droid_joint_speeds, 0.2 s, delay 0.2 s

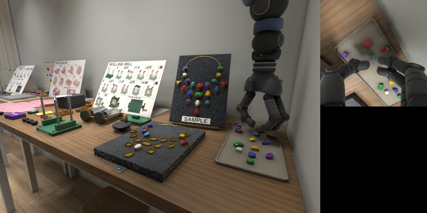R joints -10 95 -104 82 25 12 -75, -107 -955 35, -1 1 -100, -98 18 1, 17, tips 0 -21 159, 15 19 160, -15 19 160. Torso joints 948. Base. Camera -388 -424 228, 84 -50 -23, -51 -86 -1

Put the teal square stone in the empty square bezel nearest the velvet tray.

[0.00, 0.01, 0.01, 0.02, -0.01, 0.00, -0.01, 0.89, 0.000, 0.000, 0.000, 0.000, 0.000, 0.000, 0.000, 0.000, 0.000, 0.000, 0.000, 0.000, 0.00]
